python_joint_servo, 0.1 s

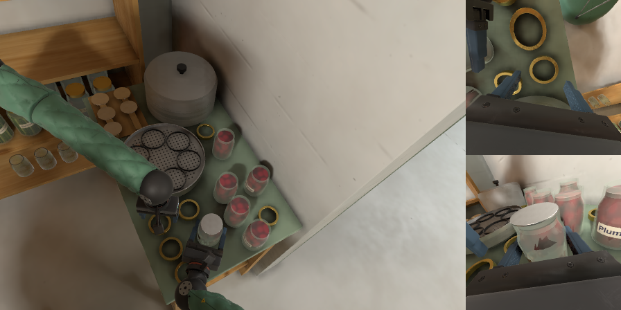R joints 66 40 -121 115 -44 -66 -62, 672 -61 882, 90 40 -17, 41 -91 0, 77. L joints 69 40 -99 118 65 -78 116, 590 81 894, 0 0 -100, -56 83 0, 86. Torso joints 834. Base. Camera 374 -191 1811, 51 22 -83, 61 -78 16
right.servo_j([1.152, 0.700, -2.104, 2.005, -0.769, -1.150, -1.075])
right.gripper.move(0.077)
left.servo_j([1.206, 0.690, -1.724, 2.053, 1.130, -1.369, 2.025])
left.gripper.move(0.086)
torso.move(0.834)
base.move(0.000, 0.000, 0.000)

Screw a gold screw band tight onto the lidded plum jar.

right.gripper.move(0.068)
left.servo_j([1.200, 0.689, -1.726, 2.048, 1.123, -1.364, 2.023])
